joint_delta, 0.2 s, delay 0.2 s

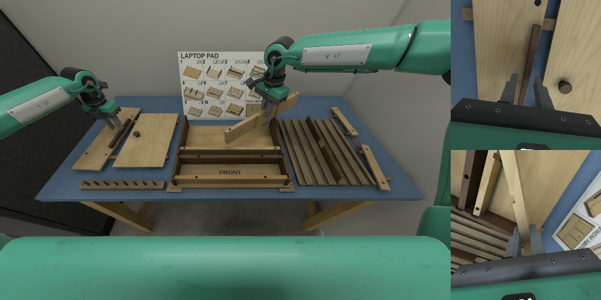R joints 114 32 -116 95 -71 78 -70, 614 -159 129, 0 -2 -100, 80 59 -1, 15. L joints 85 64 -86 86 -92 89 18, 620 479 49, 0 0 -100, -7 -100 0, 29. Torso joints 586. Base. Head 0 52. Camera 131 1 505, 62 0 -79, 0 -100 0

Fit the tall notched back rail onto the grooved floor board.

R494398504417535502682485 B500500500
